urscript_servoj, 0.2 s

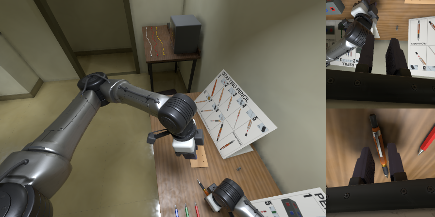R joints 58 27 -93 104 57 -81 7, 411 -65 40, 0 0 -100, -96 29 0, 24. L joints 76 44 -70 130 86 -83 -155, 399 100 326, 8 -35 -93, 87 48 -11, 22. Torso joints 388. Base. Camera 216 51 752, 46 43 -78, 68 -74 0
servoj([1.0075, 0.4698, -1.6149, 1.8227, 1.0033, -1.4160, 0.1308]) # right
rq_move(189) # right
servoj([1.3343, 0.7660, -1.2254, 2.2735, 1.5077, -1.4493, -2.7108]) # left
rq_move(195) # left
set_torso([0.388])
set_base([0.000, 0.000, 0.0000])

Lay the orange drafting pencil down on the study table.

servoj([1.0584, 0.4809, -1.6015, 1.8797, 1.0536, -1.4586, 0.1560]) # right
servoj([1.3361, 0.7661, -1.2242, 2.2740, 1.5104, -1.4509, -2.7099]) # left
set_torso([0.387])
set_base([0.000, 0.000, -0.0001])
